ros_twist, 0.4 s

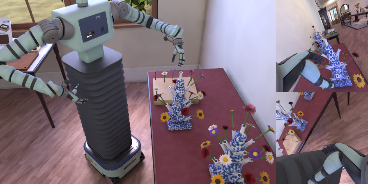R 122 -202 1001, -33 92 -22, 54 -1 -84, 81, tips 13 -10 103, 18 89 104, 3 90 105. L 407 343 1065, 0 -40 -91, -95 29 -12, 65, tips 13 -1 105, 20 -79 106, 6 -78 106. Base. Camera 1135 -684 1781, -59 54 -60, 71 70 -6

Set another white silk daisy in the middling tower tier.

right_twist: {linear: {x: 0.000, y: -0.001, z: 0.000}, angular: {x: 0.00, y: 0.00, z: 0.00}}
right_gripper: {position: 0.081}
right_thumb: {thumb_x: 0.000, thumb_y: 0.000, thumb_z: 0.000}
right_index: {index_x: 0.000, index_y: 0.000, index_z: 0.000}
right_middle: {middle_x: 0.000, middle_y: 0.000, middle_z: 0.000}
left_twist: {linear: {x: -0.172, y: -0.091, z: -0.114}, angular: {x: 0.44, y: -0.09, z: -0.34}}
left_gripper: {position: 0.066}
left_thumb: {thumb_x: 0.000, thumb_y: 0.000, thumb_z: 0.000}
left_index: {index_x: 0.000, index_y: 0.000, index_z: 0.000}
left_middle: {middle_x: 0.000, middle_y: 0.000, middle_z: 0.000}
cmd_vel: {linear: {x: 0.000, y: 0.000}, angular: {z: 0.000}}
